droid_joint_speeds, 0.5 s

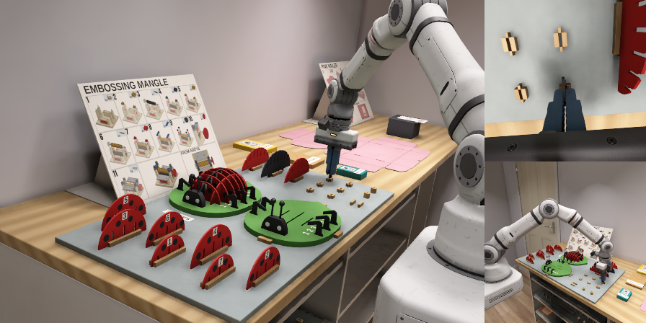R joints 45 51 80 0 49 44, 515 -450 45, 0 0 -100, 100 1 0, 2. Torso joints 540. Base. Camera -6 884 459, 50 -82 -28, -83 -54 10

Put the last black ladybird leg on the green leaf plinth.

[-0.10, -0.18, 0.23, -0.01, -0.05, -0.29, 1.00, 0.000, 0.000, 0.000, 0.000]
